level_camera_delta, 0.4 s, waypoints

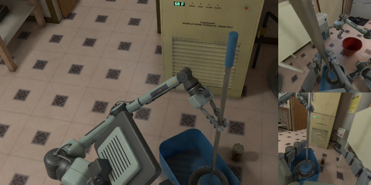R 344 1217 503, 5 7 100, 100 2 -5, 116. L 232 1090 725, 54 56 -62, -76 1 -65, 17. Camera 1898, -7 76 64, 100 9 0

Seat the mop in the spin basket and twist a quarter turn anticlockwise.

R500500500 L499553500500500501483
